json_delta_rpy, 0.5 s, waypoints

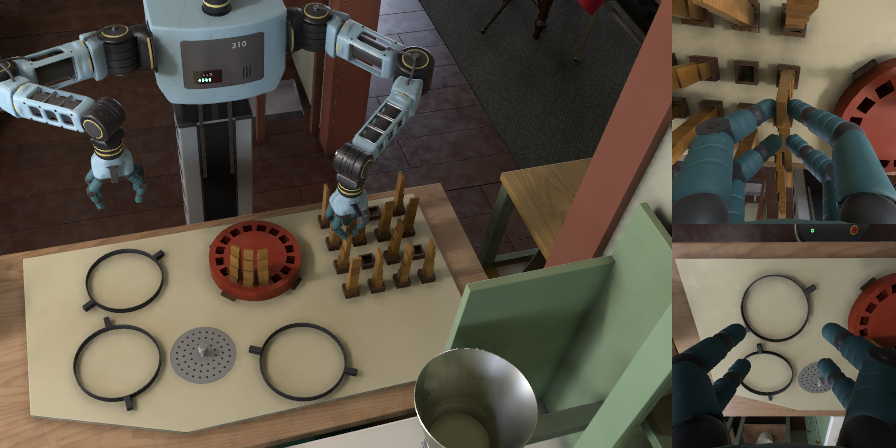R 393 -291 1139, 0 0 -100, 0 100 0, 65, tips 19 -40 131, 19 40 131, -19 41 131, -19 -40 131. L 492 210 1010, 0 0 -100, 8 -100 0, 5, tips 19 9 131, 19 -13 132, -19 -9 131, -19 9 131. Base. Camera 1637 -260 2455, -61 24 -76, 28 96 7

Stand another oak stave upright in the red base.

{"right": {"position": {"x": 0.2, "y": -0.2, "z": -0.2}, "grip": 0.57, "thumb": {"thumb_x": 0.0, "thumb_y": -0.2, "thumb_z": -0.2}, "index": {"index_x": 0.0, "index_y": -0.1, "index_z": 0.1}, "middle": {"middle_x": 0.0, "middle_y": -0.1, "middle_z": 0.1}, "ring": {"ring_x": 0.0, "ring_y": 0.1, "ring_z": 0.1}}, "left": {"position": {"x": 0.1, "y": -0.4, "z": 0.0}, "rotation": {"roll": 0.0, "pitch": 0.1, "yaw": 0.0}, "grip": 0.00, "thumb": {"thumb_x": 0.0, "thumb_y": -30.2, "thumb_z": -20.8}, "index": {"index_x": 0.0, "index_y": 43.6, "index_z": -34.9}, "middle": {"middle_x": 0.0, "middle_y": 42.1, "middle_z": -34.9}, "ring": {"ring_x": 0.0, "ring_y": -42.1, "ring_z": -34.9}}, "base": {"forward": -0.1, "left": 0.1, "turn_left": 0.0}}
